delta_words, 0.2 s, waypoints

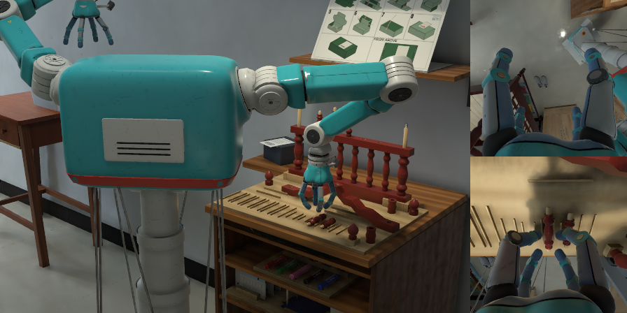R 232 678 1698, 0 100 0, 6 0 -100, 33, tips 0 -23 123, 23 0 123, 0 23 123, -24 0 123. L -463 242 2003, 0 100 0, 99 0 -11, 126, tips 0 73 123, 73 0 123, 0 -73 123, -73 0 123. Base. Camera 746, 0 30 95, 100 1 0

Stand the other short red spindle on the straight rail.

R down 4 open 1t500500500i500500500m500500500r500500500 L right 0 tipaway 0 B500500500
